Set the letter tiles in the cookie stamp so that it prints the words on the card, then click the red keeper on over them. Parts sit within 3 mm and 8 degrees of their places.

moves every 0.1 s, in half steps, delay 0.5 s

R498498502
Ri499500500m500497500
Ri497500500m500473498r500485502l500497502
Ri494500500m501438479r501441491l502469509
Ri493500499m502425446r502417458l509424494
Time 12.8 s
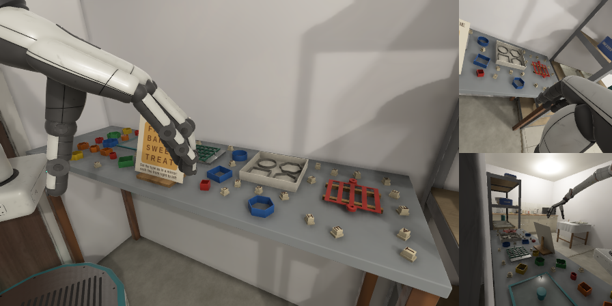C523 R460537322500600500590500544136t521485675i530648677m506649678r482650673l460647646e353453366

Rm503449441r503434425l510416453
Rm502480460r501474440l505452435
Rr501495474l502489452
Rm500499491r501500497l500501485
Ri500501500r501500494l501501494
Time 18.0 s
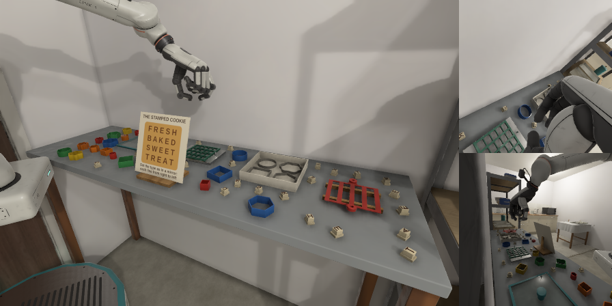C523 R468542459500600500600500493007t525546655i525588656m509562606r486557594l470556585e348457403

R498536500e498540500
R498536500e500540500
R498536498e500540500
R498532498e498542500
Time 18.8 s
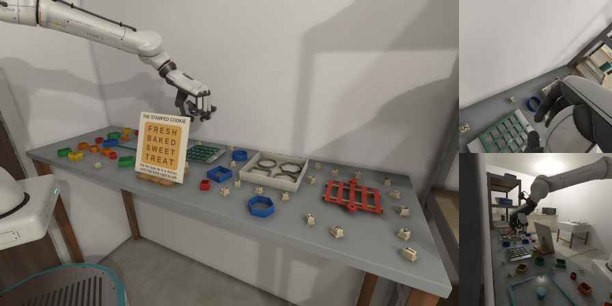C523 R468561459500600500600500493007t525546655i525588656m509562606r486557594l470556585e349475403

hold
hold
R497500490502488500500
R494500481504476500500
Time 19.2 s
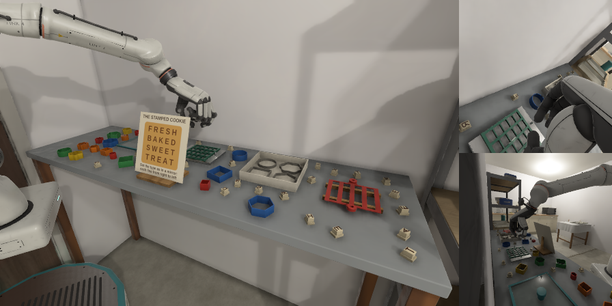C523 R468564459500600500600500493007t525546655i525588656m509562606r486557594l470556585e348479403

R492498479506464503500
R494498479506456505500
R496498482506456503500
R495498484506458503500
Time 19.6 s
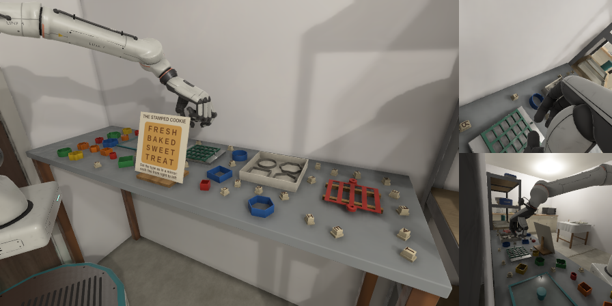C523 R468564459500600500600500494007t525546655i525588656m509562606r486557594l470556585e348478402

R497498486506458505500
R499498486505456507500
R497498486507454507500
R497498486507450507500
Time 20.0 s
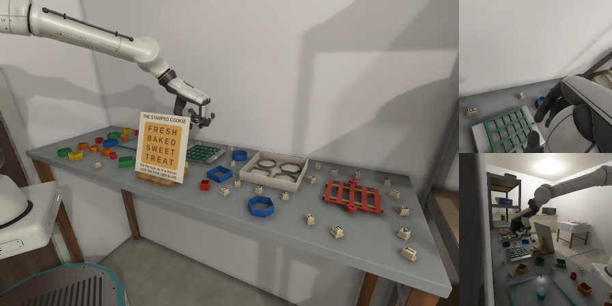C523 R466565455497600502597502523007t525546655i525588656m509562606r486557594l470556585e346477398

R497500486505444507500
R497502486505440508500
R495502486503434512500
R495502486501432512500
